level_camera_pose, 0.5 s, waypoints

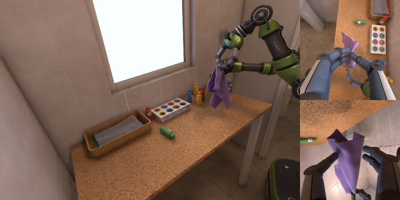R 351 382 745, -19 35 -92, 96 -10 -24, 58, tips 0 -37 145, 12 39 147, -12 38 147. L 320 215 686, -45 85 -28, -53 0 85, 0, tips 0 6 142, 12 -8 145, -12 -8 145. Base. Camera 517, -6 45 89, 99 13 0
R588595436481535408596490476058t500500500i500500500m500500500 L580554421455585472447500585000t500500500i500500500m500500500 B500500500

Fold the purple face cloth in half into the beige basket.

R588595436481535408596490476045t500504500i500493501m500494501 Lt500491496i500508497m500508497
